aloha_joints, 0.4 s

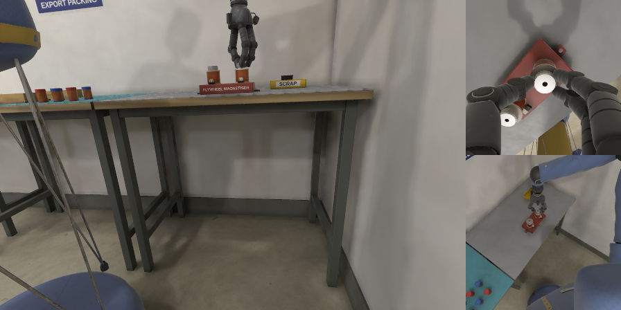R joints 120 31 -130 107 -60 17 -86, 755 -187 911, 0 0 -100, -37 -93 0, 28, tips 0 -26 176, 15 24 178, -15 26 178. Torso joints 630. Base. Camera 12 -720 845, 74 60 -31, 61 -79 -5
[2.087, 0.535, -2.268, 1.870, -1.049, 0.295, -1.505, 0.18, 0.000, -0.026, 0.176, 0.015, 0.024, 0.178, -0.015, 0.026, 0.178, 0.630, 0.000, 0.000, 0.000]

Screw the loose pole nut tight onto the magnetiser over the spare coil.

[2.036, 0.567, -2.187, 1.863, -1.124, 0.260, -0.736, 0.09, 0.000, -0.015, 0.173, 0.015, 0.015, 0.175, -0.015, 0.017, 0.176, 0.630, 0.000, 0.000, 0.000]
